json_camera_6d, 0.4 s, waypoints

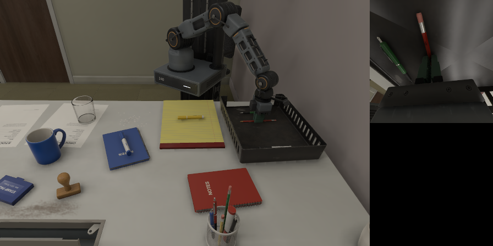R 331 -18 1096, -1 82 57, 7 57 -82, 6. Camera 629, 0 -82 -57
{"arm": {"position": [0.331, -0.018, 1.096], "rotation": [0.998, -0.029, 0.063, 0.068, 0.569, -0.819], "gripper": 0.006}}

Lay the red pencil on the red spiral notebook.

{"arm": {"position": [0.326, -0.084, 1.038], "rotation": [0.998, -0.029, 0.063, 0.068, 0.569, -0.820], "gripper": 0.000}}
